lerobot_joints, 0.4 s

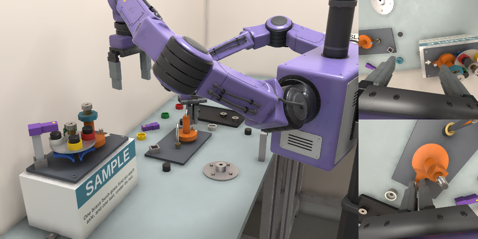R joints 104 10 67 80 -47 -87 125, 520 11 68, 0 0 -100, 57 82 0, 10. L joints 156 59 45 98 -13 -128 75, 450 350 324, 0 0 -100, 0 100 0, 94. Torso joints 688. Base. Camera -310 1026 653, 60 -69 -41, -75 -66 -1
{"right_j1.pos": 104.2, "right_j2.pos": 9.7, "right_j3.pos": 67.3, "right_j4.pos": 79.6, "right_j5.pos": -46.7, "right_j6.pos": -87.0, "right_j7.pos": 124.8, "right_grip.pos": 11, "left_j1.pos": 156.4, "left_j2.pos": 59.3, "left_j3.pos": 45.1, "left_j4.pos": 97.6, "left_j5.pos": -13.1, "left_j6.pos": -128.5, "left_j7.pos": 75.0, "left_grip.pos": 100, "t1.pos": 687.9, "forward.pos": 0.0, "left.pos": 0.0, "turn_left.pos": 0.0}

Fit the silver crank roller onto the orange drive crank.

{"right_j1.pos": 102.7, "right_j2.pos": 9.7, "right_j3.pos": 67.8, "right_j4.pos": 79.0, "right_j5.pos": -47.6, "right_j6.pos": -86.9, "right_j7.pos": 125.1, "right_grip.pos": 0, "left_j1.pos": 156.5, "left_j2.pos": 59.3, "left_j3.pos": 45.1, "left_j4.pos": 97.6, "left_j5.pos": -13.0, "left_j6.pos": -128.5, "left_j7.pos": 75.0, "left_grip.pos": 100, "t1.pos": 687.5, "forward.pos": 0.3, "left.pos": 0.0, "turn_left.pos": 0.0}
